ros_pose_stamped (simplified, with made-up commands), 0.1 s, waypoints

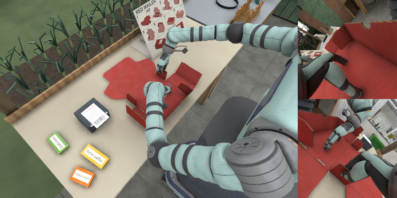R 534 -122 58, -5 0 -100, 2 100 -1, 0, tips 13 33 104, 17 42 105, 4 43 104. L 437 -16 13, 11 -2 -99, 2 100 -2, 81, tips 13 8 102, 17 -89 104, 4 -89 105. Base. Camera 166 457 829, 33 -42 -84, -76 -65 3
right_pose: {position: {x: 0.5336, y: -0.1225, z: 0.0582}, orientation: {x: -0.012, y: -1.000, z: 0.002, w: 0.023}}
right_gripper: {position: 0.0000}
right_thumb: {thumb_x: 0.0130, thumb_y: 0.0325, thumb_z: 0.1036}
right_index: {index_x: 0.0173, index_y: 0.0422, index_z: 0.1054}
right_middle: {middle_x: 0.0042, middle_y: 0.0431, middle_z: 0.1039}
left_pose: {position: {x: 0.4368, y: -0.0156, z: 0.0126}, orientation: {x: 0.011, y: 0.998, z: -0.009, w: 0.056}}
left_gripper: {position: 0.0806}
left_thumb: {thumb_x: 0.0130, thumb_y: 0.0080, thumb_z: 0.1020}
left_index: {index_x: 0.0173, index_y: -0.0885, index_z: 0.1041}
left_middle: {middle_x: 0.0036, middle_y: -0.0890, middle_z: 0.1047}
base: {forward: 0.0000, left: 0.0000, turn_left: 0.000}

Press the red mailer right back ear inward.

right_pose: {position: {x: 0.5308, y: -0.1239, z: 0.0596}, orientation: {x: -0.011, y: -1.000, z: 0.000, w: 0.013}}
right_gripper: {position: 0.0002}
right_thumb: {thumb_x: 0.0162, thumb_y: 0.0573, thumb_z: 0.0918}
right_index: {index_x: 0.0149, index_y: 0.0231, index_z: 0.0954}
right_middle: {middle_x: 0.0044, middle_y: 0.0370, middle_z: 0.1009}
left_pose: {position: {x: 0.4358, y: -0.0145, z: 0.0020}, orientation: {x: 0.012, y: 0.999, z: 0.001, w: 0.052}}
left_gripper: {position: 0.0701}
left_thumb: {thumb_x: 0.0141, thumb_y: 0.0057, thumb_z: 0.1026}
left_index: {index_x: 0.0172, index_y: -0.0885, index_z: 0.1041}
left_middle: {middle_x: 0.0043, middle_y: -0.0869, middle_z: 0.1063}
base: {forward: -0.0002, left: 0.0001, turn_left: 0.000}
